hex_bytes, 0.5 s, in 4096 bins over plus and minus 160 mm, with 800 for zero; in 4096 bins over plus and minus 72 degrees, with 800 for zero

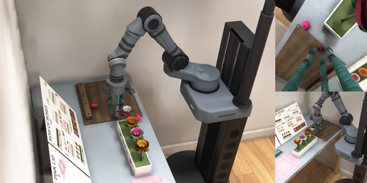R -48 1281 1418, 0 100 0, 17 0 -99, 36. Base. Camera 1332, 3 63 77, 100 -5 0

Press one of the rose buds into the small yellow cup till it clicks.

8358118BC800800800B86800800800
